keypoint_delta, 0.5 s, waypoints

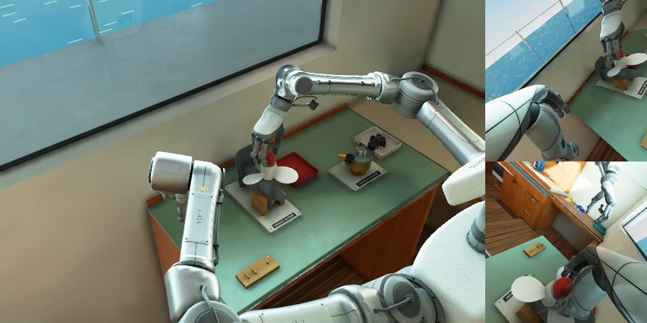R 60 902 1041, 0 100 2, -68 1 -74, 43, tips 14 22 134, 26 80 135, 7 81 135, -11 43 71. L -168 821 774, 0 100 0, 28 0 -96, 59, tips 12 -13 134, 26 -89 136, 7 -89 136, -11 -44 71. Camera 1123, -1 66 75, 100 2 0

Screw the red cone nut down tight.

R499500500470502494533500498t501507500i500492500m500493500r500500500 L500500499501500496499500505t500500500i500500500m500500500r500500499
